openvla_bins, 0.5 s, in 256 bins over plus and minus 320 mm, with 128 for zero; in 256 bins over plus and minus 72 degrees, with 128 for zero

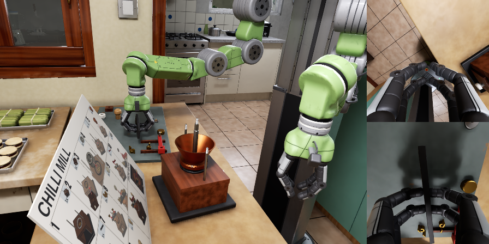R -172 35 1004, -4 91 41, 99 -2 15, 5, tips 18 -14 128, 18 7 125, -18 9 126, -18 -11 128. L 256 151 599, -4 91 42, -94 -18 28, 4, tips 18 10 147, 18 -10 147, -18 -10 147, -18 10 147. Base. Camera 490, 5 -91 -42

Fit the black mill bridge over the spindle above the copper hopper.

151 117 82 128 122 126 0 128 129 128 128 127 128 128 127 128 128 129 128 128 128 128 128 128 128 7 128 128 128 128 128 128 128 128 128 128 128 128 128 128 128
